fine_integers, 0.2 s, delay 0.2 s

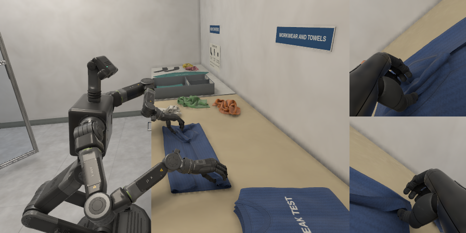R 598 -372 838, 56 -3 -83, 83 -5 56, 31, tips 15 23 124, 21 71 125, 4 68 125, -12 66 122, -28 71 110. L 488 108 848, 35 0 -94, -94 0 -35, 33, tips 15 -23 124, 21 -71 125, 4 -70 125, -13 -67 122, -28 -71 109. Base. Camera 355 -1167 1458, 9 92 -37, 99 -12 -6
59783,-37173,83825,19271,18255,5649,3130,1516,2287,12411,2087,7063,12494,408,6771,12480,-1243,6617,12161,-2814,7120,10959,48837,10758,84849,-20249,20240,-3723,3257,1540,-2305,12409,2101,-7082,12515,386,-7042,12485,-1253,-6673,12202,-2812,-7056,10947,0,0,0

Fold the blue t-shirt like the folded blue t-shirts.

59470,-37141,84783,19921,18893,4729,3163,1516,2364,12419,2087,6963,12494,451,7048,12566,-1230,7000,12159,-2827,7200,10973,48809,10903,85896,-20569,20574,-3107,3163,1492,-2295,12500,2045,-7042,12554,384,-6989,12547,-1237,-7022,12138,-2841,-7240,10934,-11,2,-2
